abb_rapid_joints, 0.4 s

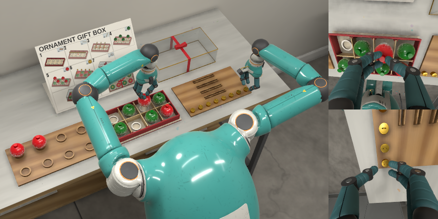R joints 131 124 -106 114 99 -84 16, 373 -501 50, 2 0 -100, 100 -1 2, 23, tips 0 -21 145, 12 20 146, -12 19 146. L joints 130 35 -76 87 -78 96 -9, 484 -37 108, 1 6 -100, 0 -100 -6, 4, tips 0 12 145, 12 -11 147, -12 -8 146. Torso joints 360. Base. Camera -585 524 1543, 53 -33 -79, -47 -88 5
T_ROB_R: MoveAbsJ [131.3,124.1,-106.2,114.1,99.4,-83.7,15.6], vmax, fine, tool0;
T_ROB_R: g_MoveTo 22.9;
T_ROB_R: Set_thumb [0.0,-20.5,145.3];
T_ROB_R: Set_index [11.5,19.9,146.1];
T_ROB_R: Set_middle [-11.5,19.1,146.5];
T_ROB_L: MoveAbsJ [129.7,34.7,-76.5,87.0,-77.5,95.6,-8.9], vmax, fine, tool0;
T_ROB_L: g_MoveTo 3.9;
T_ROB_L: Set_thumb [0.0,11.8,145.2];
T_ROB_L: Set_index [11.5,-10.7,147.3];
T_ROB_L: Set_middle [-11.5,-7.8,145.8];
Set_torso [359.7];
Set_base [0.0,0.0,0.0];

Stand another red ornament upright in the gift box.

T_ROB_R: Set_thumb [0.0,-20.6,145.2];
T_ROB_R: Set_index [11.5,19.6,146.0];
T_ROB_R: Set_middle [-11.5,20.0,146.5];
T_ROB_L: MoveAbsJ [128.3,33.8,-78.1,88.3,-79.9,94.3,-7.5], vmax, fine, tool0;
T_ROB_L: g_MoveTo 0.0;
T_ROB_L: Set_thumb [0.0,5.0,142.4];
T_ROB_L: Set_index [11.5,-3.7,144.2];
T_ROB_L: Set_middle [-11.5,-4.5,144.8];
Set_base [-0.1,0.1,0.0];
